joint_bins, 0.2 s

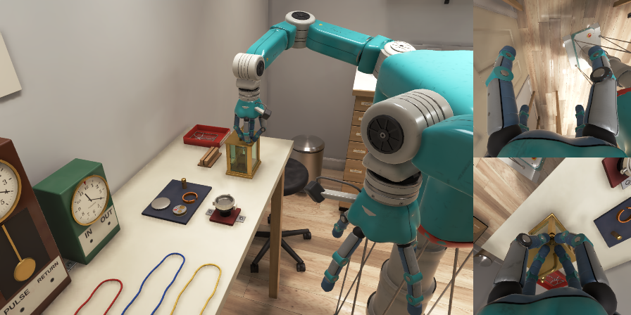R joints 93 61 -87 104 -79 79 -106, 455 -227 146, 0 0 -100, 97 -24 0, 15, tips 0 -14 123, 14 0 123, 0 14 123, -14 0 123. L joints 81 98 -61 135 -67 91 -9, 299 341 234, 0 0 -100, 40 -91 0, 126, tips 0 73 123, 73 0 123, 0 -73 123, -73 0 123. Torso joints 505. Base. Camera 473 663 604, 2 -86 -51, -100 -1 -3

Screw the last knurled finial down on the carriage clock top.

123 128 134 128 125 131 38 30 128 128 128 128 128 128 128 128 128 128 128 128 128 128 128 128 128 128 128 255 128 128 128 128 128 128 128 128 128 128 128 128 128 128 128 128
